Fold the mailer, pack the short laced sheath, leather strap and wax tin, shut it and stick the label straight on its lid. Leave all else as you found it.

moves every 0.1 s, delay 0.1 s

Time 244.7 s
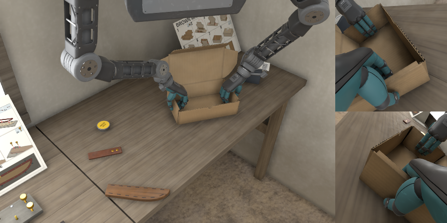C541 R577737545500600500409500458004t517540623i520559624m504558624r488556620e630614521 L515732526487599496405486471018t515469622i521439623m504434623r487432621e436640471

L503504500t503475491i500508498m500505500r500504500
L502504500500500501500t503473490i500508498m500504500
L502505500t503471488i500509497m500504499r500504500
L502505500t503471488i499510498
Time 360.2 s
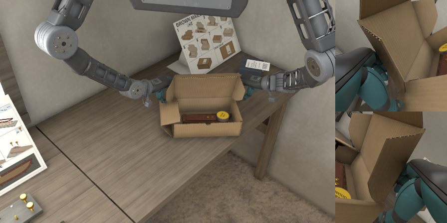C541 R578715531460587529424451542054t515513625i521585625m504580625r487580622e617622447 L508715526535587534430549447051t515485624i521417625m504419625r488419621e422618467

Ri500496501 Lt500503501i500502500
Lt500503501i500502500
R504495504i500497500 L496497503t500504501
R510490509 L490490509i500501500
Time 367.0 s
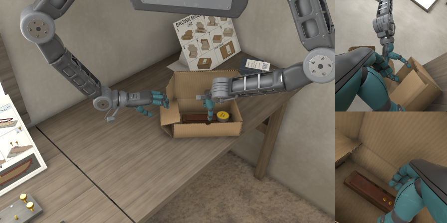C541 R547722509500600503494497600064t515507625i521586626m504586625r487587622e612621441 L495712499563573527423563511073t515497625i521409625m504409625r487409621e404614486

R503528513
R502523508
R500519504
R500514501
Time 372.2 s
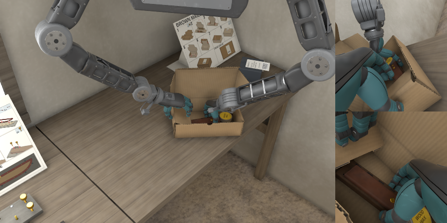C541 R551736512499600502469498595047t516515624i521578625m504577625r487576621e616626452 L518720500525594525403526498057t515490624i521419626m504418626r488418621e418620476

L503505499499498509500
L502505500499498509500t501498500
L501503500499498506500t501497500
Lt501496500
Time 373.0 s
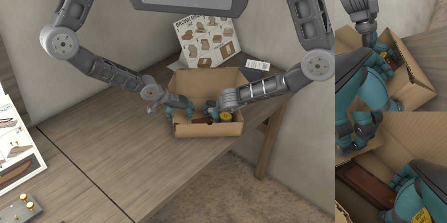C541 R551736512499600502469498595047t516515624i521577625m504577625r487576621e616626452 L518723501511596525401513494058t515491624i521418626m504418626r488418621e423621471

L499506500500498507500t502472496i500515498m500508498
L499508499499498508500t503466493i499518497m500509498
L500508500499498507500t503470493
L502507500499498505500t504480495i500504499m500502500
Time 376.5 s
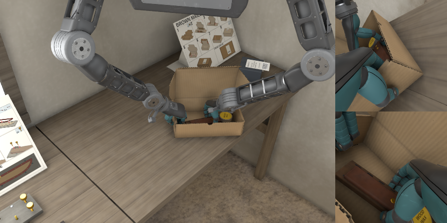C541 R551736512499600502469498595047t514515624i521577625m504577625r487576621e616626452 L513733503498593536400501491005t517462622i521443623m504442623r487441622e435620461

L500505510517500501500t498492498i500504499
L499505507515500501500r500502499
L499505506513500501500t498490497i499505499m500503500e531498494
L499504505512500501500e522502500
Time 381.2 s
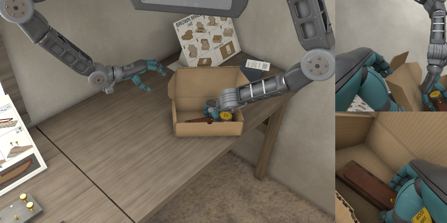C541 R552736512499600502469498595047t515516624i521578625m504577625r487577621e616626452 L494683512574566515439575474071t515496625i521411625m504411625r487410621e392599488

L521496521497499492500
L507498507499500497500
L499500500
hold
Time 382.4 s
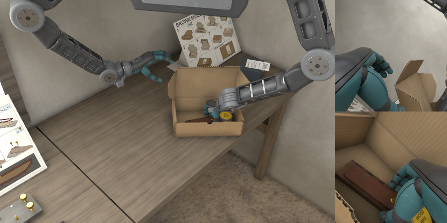C541 R552736512499600502469498595047t515516624i521578625m504577625r487577621e616626452 L502680521583555512450581470071t515496625i521411625m504411625r487410621e396607492

R496498500501504500500
R493499501501509500500
R491499501501511500500
R491499501501510500500
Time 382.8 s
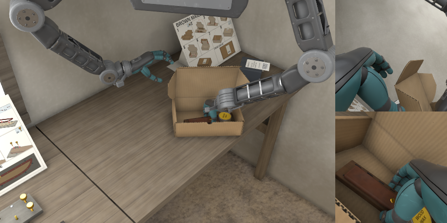C541 R550736512499600503477497597047t515515624i521578625m504577625r487577621e613627451 L502680521583555512450581470071t515496625i521411625m504411625r487410621e396607492

R492500501500510500500
R492500501500510500500
R495500501
R498501500500502500500t501516498i500492499m500494499r500498500
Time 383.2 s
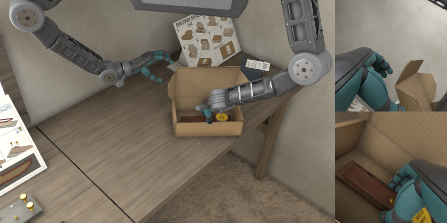C541 R546736513499600504491496600047t515515624i521578625m504577625r487577621e606628448 L502680521583555512450581470071t515496625i521411625m504411625r487410621e396607492

Rt500505500i500497500m500498500r500499500
Rt500499500i500501500m500501500r500501500
R500501500t500497500i500503500m500503500r500503500
Rt500496500i500505500m500505500r500505500
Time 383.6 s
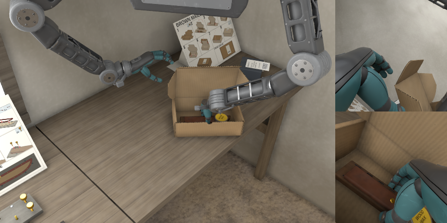C541 R546736513499600503492497600050t515514624i521579626m504578626r487577621e605628448 L502680521583555512450581470071t515496625i521411625m504411625r487410621e396607492

Rt500493500i500507500m500508500r500508500
Rt500493500i500505500m500506500
Rt500493500
hold
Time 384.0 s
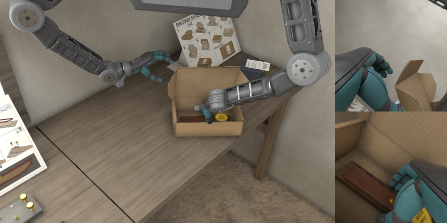C541 R546736513499600503492497600062t515508624i521585626m504586626r487585621e605628448 L502680521583555512450581470071t515496625i521411625m504411625r487410621e396607492

hold
R500498499
R500484497
R501469494t500501501
R505459487500499500500t500503501 L500500500
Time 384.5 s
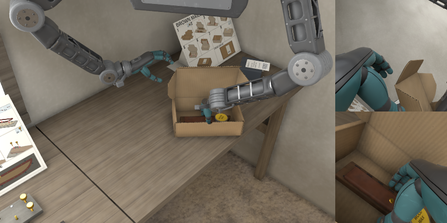C541 R546733512499600503492497600066t515505624i521586626m504586626r487586621e606627447 L502680521583555512450581470071t515496625i521411625m504411625r487410621e396607492

R510456481500497500500t500503500
R517459477501495501500
R525465476502493502500
R538475477505490506500
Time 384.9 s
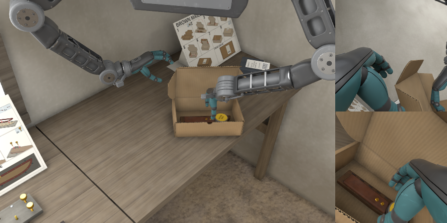C541 R550715505499600504488496599063t515508625i521586626m504586626r487586621e619616440 L502680521583555512450581470071t515496625i521411625m504411625r487410621e396607492

R547485480508487510500
R549491481508486511500
R546493482507487511500t500498500i500502500m500502500r501503500e543465529
R545490491507486512500t500496500i500504500m500504500r501505500e541470542
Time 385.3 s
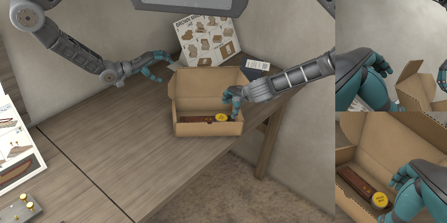C541 R568707496486598512472484595063t515508624i521586626m504586626r487586621e640598443 L502680521583555512450582470071t515496625i521411625m504411625r487410621e396607492

R547487502508484513500r500504500e535472544
R548485510510482514500
R546484512510481515500
R541483515509481516500t500499500
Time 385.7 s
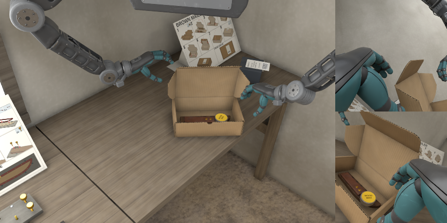C541 R587701496465592519455466583070t515504624i521589626m504590626r487590621e655586460 L502680521583555513450581470071t515496625i521411625m504411625r487410621e396607492

R534482520509481516500
R521480528510480516500
R507478535510480516500
R496478539509481515500
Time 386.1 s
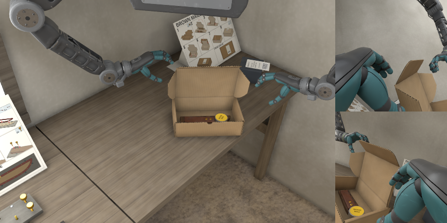C541 R600692504439577518445443561071t515504624i521589626m504590626r487590621e658584468 L502680521583555512450581470071t515496625i521411625m504411625r487410621e396607492

R490479540509482514500
R481483539508485512500
R469488537507488510500
R471493526505492507500
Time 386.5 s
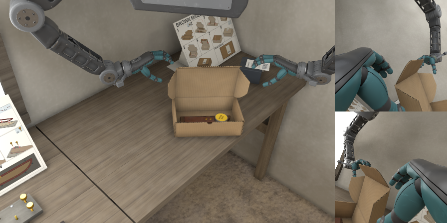C541 R595682521421561508445425537071t515503624i521589626m504590626r487590621e656593474 L502680521583555513450581470071t515496625i521411625m504411625r487410621e396607492

R486497511
hold
hold
R498500500t500499500i500501500m500501500r500501500 L501501501t500501500i500498500m500498500r500498500
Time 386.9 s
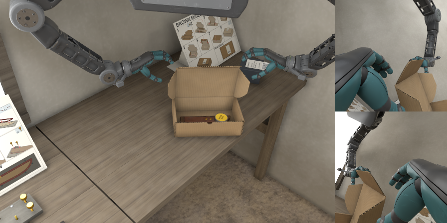C541 R587680527417556505448420530071t515503624i521589626m504590626r487590621e654599477 L502680521583555512450581470071t515496625i521411625m504411625r487410621e396607492

R491502498499501498500i500502500 L511502504497499503500
R484505496498501495500t500498500i500503500m501503500r500503500 L522503506495498506500t500502500i500497500m500497500r500497500
R481505495497502493500r500502500 L524503504494497507500
R481503494496503492500t499500500i499500500m500500499r501500500 L521502500494497507500t501500500i500501500m500500501r501500500
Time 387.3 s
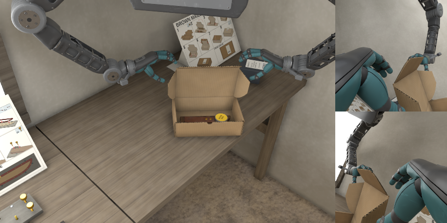C541 R584681527419559505445422531074t515502624i521591626m504591626r487592621e654598477 L507681523580559511447578466074t515498625i521409625m504409625r487408621e398608491

R482502493495504494500t500501500i500499500m500499500r500499500 L520501496494496506500i500501500m500501500r500501500
R483501494495505496500t500501500i500501500m499500500r500497500 L518502495494495504500t500498500i500503500m500503500r500503500
R485502493497502497500t501511500i500495500m500497500 L516503494496497503500t501489501i500506501m500503500r500502500
R488503492500499497500t502524499i500488500m500493499 L513503493499500502500t502474499i500514500m500507500
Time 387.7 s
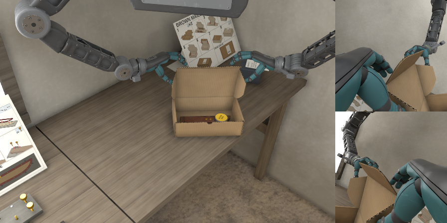C541 R576683524425566505441430540076t514501624i521592626m504592625r487591621e655595474 L516683522574567510443570456074t515498625i521409625m504409625r487409621e401611487

R493504490502496499500t502521500i500490501m500495500r500496500 L508504491502504501500t502473498i500514500m500507500r500505500
R498506487504494501500t501494500i500503500m500501500r500500501 L503506487505506500500t500507499i500495499m500498500r500501500
R500507487506493502500t500485500r500501500 L501507487506507499500t500518499i500490499r500499500
R500506487505493502500t500483499i500507499 L501507487505507498500t499521499i500489499
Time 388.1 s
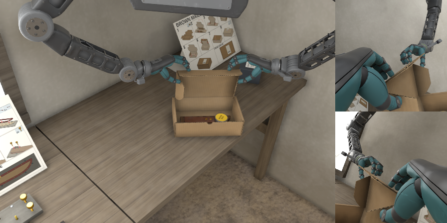C541 R573685520426568503437430535055t515516625i521585626m504587625r487588622e654596474 L519684518573568509440570460049t516480625i521418626m504415625r488412621e403613487

R500503492503496502500t500490499i500502499 L500504492504504499500t500512499i500496500
R500502497 Li500501500
Rt501501500i500499500m500499500r500497500 Lt501500501r500503500
Rt501511501i500495501m500498500r500494500 Lt501488501i500506501m500502500r500505500
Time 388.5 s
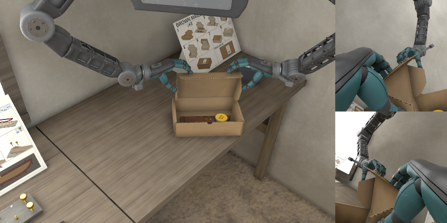C541 R573686516425566502437427528077t515498624i521591625m504589625r487590621e653598474 L519686514575566508439573468078t514503624i521408625m504411625r488410621e403614488

Rt500512501 Lt501487501r500505500
Rm500497500
R500500500i500496500m500497500r500498500 L501500501i500506500m500502500r500502500
Rt500505500i500496500 Lt500496500i500504500m500502500r500502500
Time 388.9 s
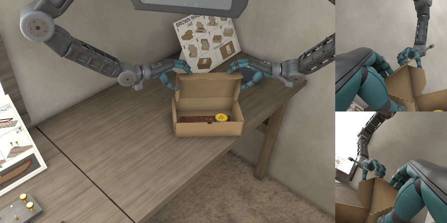C541 R573686516425566502437427528068t515506625i521589626m504588625r487584621e653598474 L519686514575566508439573468067t515494625i521412626m504412625r488415621e403614488

Ri500495500m500497500r500498500 L501500501t500496500i500504500m500503500r500502500
Ri500496500 Lt499495500i500504500r500502500
Rt500502500i500497500 Lt499495500m500503500r500502500
Rt500501500i500498500
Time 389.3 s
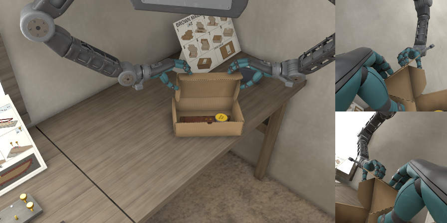C541 R573686516425566502437427528065t515508625i521587625m504587625r488582621e653598474 L519686514575566508439573468064t515493625i521413626m504414625r488418621e403614488

R500501499501499500500t500500499i500499500m500498500 L501501499t500497500m500502500
R500504495503497500500t500499500 L501504495502503499500t500499500i499502500m500501500r500501500
R501507491505494501500i500499500m500499500 L501507491505506498500i500501500
R501508489505493502500t500501500 L501509489506507499500t500499500
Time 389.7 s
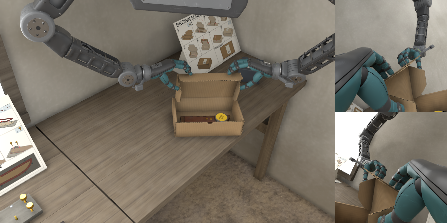C541 R573687515424566502437427525066t515507624i521588625m504587625r488582621e653599474 L520686513575565508439573470063t515492625i521414626m504414625r488419622e404614489

R500509489505493502500t500501500i500501500m500501500r500501500 L501509489506507499500t500501500i500499500m500499500r500498500
R500510489505492501500t500499500i500502500m500502500r500503500 L501510489505508499500t500503500i500497500m500497500r500496500
R500510490505492501500i500502500m500502500 L501510490505508500500i500497500r500496500
R500510490505493501500 L502510490506508500500i500498500
